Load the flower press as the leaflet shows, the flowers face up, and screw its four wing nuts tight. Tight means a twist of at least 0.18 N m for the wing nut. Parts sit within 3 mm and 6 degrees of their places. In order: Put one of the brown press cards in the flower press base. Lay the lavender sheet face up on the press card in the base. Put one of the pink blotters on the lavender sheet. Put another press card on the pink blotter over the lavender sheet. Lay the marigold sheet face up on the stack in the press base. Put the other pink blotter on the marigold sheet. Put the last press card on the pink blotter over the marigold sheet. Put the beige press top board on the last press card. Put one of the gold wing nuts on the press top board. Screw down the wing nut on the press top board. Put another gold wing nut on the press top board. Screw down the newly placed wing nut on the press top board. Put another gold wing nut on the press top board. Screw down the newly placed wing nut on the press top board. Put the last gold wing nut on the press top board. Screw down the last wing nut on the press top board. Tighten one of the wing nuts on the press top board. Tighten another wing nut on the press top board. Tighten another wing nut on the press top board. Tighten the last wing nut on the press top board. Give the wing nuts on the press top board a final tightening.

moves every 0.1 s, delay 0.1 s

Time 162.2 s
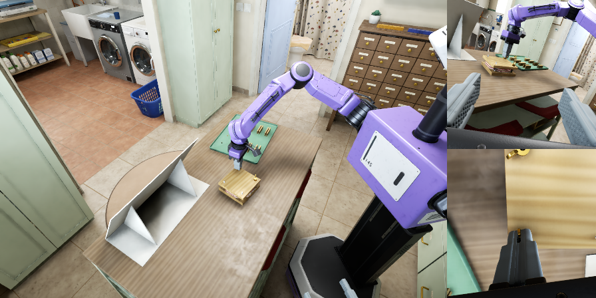C542 R514702438500600500436500423003e575611483 L564677307472494596595487527094e649633262

R500500501500569499500e501484484
R500500501500569499500
R500500500500568500540
R500500501501550500500
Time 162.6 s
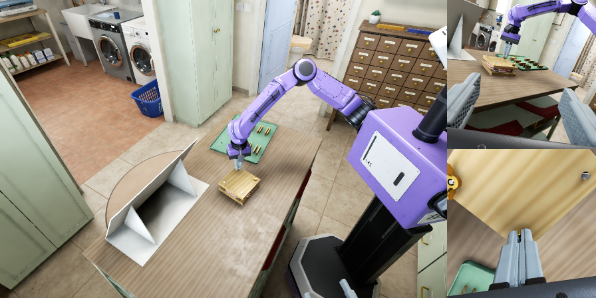C542 R514702438501600499400501497003e575605477 L564677307472494596595487527094e649633262

R500500500500528500500
hold
R500500500500500500500
R500500501500481500500
